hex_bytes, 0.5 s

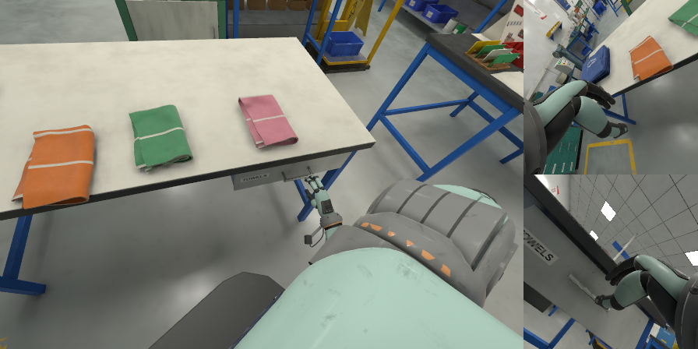R 223 584 358, -27 47 84, -15 -88 45, 31, tips 13 18 105, 17 61 105, 3 61 105. L -413 305 17, 0 100 0, 67 0 -74, 40, tips 13 -13 104, 18 -65 105, 3 -66 105. Base. Head -43 49. Camera 1308, 10 83 55, 99 -12 0

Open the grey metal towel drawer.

7F8805A097FA7E880A9ED800800800800800800800800800800800800800800800810800800800800800800800800800800800800800800
